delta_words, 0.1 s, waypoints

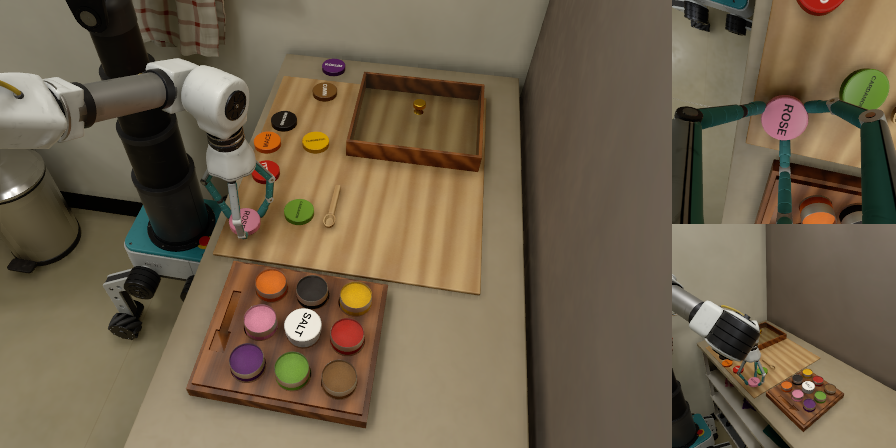R -181 835 692, 1 100 0, 90 -1 -43, 52, tips 0 -31 197, 28 18 199, -28 18 199. Base. Camera 870, 0 78 63, 100 1 0

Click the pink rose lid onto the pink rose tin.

R right 9 up 52 near 43 tipaway 0 close 14t500545482i442462466m558465467 B500501500
